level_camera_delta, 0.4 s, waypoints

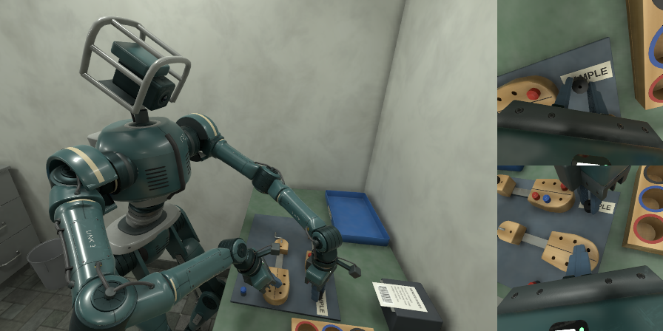R 85 613 524, 60 77 20, 30 1 -95, 0. L 212 654 523, 0 100 1, -67 1 -74, 29. Base. Camera 678, 0 40 92, 100 0 0

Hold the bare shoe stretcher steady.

L500473502500500500472 B500500500
